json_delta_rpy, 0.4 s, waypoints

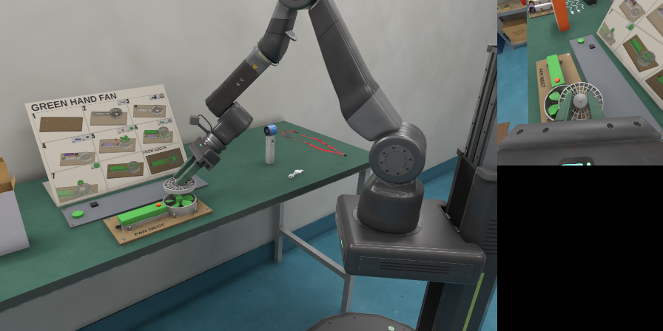R 609 -67 877, 66 35 -66, 47 -88 0, 26. Base. Camera 312 840 1335, 11 -91 -41, -99 -12 0

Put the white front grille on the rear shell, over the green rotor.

{"arm": {"position": {"x": -9.7, "y": 44.2, "z": -0.2}, "rotation": {"roll": 0.2, "pitch": 0.0, "yaw": 0.2}, "grip": 0.00}}
